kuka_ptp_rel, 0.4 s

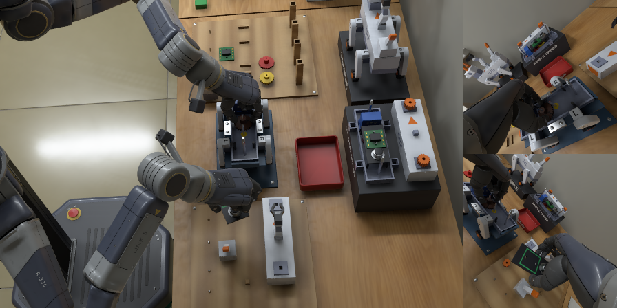R joints 51 66 -72 111 53 -83 29, 490 -156 144, 0 0 -100, 94 34 0, 44, tips 15 15 125, 23 73 125, 6 74 125, -10 41 59, -22 41 54. L joints 30 73 -83 102 40 -86 68, 520 72 109, 0 0 -100, -100 0 0, 14, tips 15 -26 124, 16 -67 125, 6 -43 74, -10 -40 66, -21 -39 60. Torso joints 517. Base. Camera 544 -688 1181, -4 53 -85, 100 -3 -7

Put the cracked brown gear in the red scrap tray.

R: GRIP(28.9)
L: PTP_REL {A1 0.07, A2 -0.06, A3 -0.07, A4 -0.03, A5 -0.05, A6 0.10, A7 -0.04}
L: GRIP(6.1)
L: SET_thumb({thumb_x -0.1, thumb_y -5.8, thumb_z -0.1})
L: SET_index({index_x 0.1, index_y 3.8, index_z -0.1})
